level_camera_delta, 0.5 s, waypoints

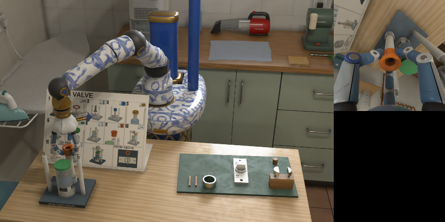R -369 942 1331, -1 100 -1, -6 -1 -100, 25, tips 0 -20 145, 18 11 145, -17 10 146. Base. Camera 1102, -1 51 86, 100 1 0

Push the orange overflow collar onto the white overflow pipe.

R499512499500500500486t500529481i464480471m537478469 B500500500
